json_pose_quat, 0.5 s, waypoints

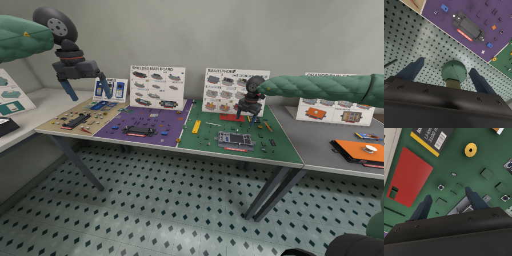R 705 -429 58, 0 0 -100, -87 -49 0, 80. L 670 284 279, 0 0 -100, 0 -100 0, 110. Base. Camera 146 -16 486, 78 -14 -62, -17 -98 0
{"right": {"position": [0.705, -0.429, 0.058], "rotation": [0.001, -0.864, 0.503, 0.001], "gripper": 0.080}, "left": {"position": [0.670, 0.284, 0.279], "rotation": [0.001, -1.000, 0.000, 0.001], "gripper": 0.110}, "base": [0.000, 0.000, 0.000]}

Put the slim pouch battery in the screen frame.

{"right": {"position": [0.771, -0.535, 0.047], "rotation": [0.000, -0.977, 0.213, 0.000]}, "left": {"position": [0.669, 0.284, 0.279], "rotation": [0.003, -1.000, 0.000, 0.001]}}
